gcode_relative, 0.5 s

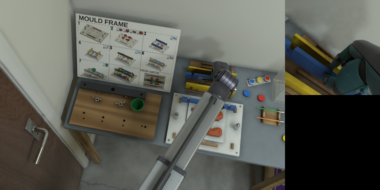R 848 -268 48, 1 0 -100, 100 -1 1, 0, tips 21 40 122, 22 59 122, 5 29 74, -8 27 70, -17 29 63. Base. Camera 165 -93 1318, 40 8 -92, 18 -98 -1

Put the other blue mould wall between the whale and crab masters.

G91 G1 X-53.2 Y0.8 Z40.3 A0.1 B1.3 C-0.4 S0.0
